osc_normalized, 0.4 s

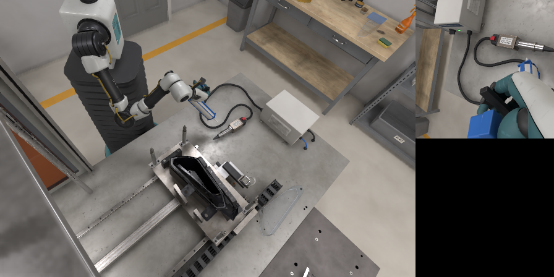R 481 -139 337, 15 96 -24, 67 -28 -69, 27, tips -12 11 120, 22 54 117, 5 52 107, -13 61 120, -25 79 111. Base. Camera 394 -947 1182, 11 50 -86, 99 -2 11

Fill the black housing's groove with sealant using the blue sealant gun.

[-0.001, -0.006, 0.000, 0.000, 0.000, 0.000, 0.74, 0.000, 0.000, 0.000, 0.000, 0.000, 0.000, 0.000, 0.000, 0.000, 0.000, 0.000, 0.000, 0.000, 0.000, 0.000, 0.000, 0.000, 0.000]
